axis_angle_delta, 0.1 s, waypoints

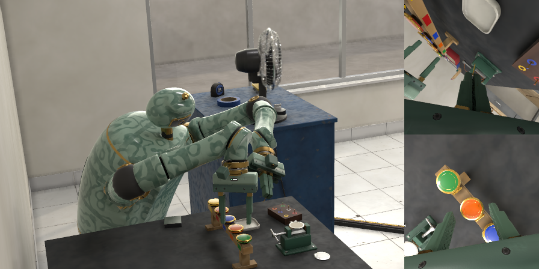R 605 -401 107, 4 -23 -97, -99 -17 0, 56. L 634 -199 96, 29 -84 -46, 71 51 -49, 2. Camera 1091 -1822 832, -35 88 -31, 93 35 -6

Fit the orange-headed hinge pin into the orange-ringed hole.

right position: -0.1 0.3 0.6; rotation: -0.98 -0.20 0.01 3.3
left position: -0.1 3.7 -0.7; rotation: 0.47 -0.88 -0.11 17.0; gripper: 0.0
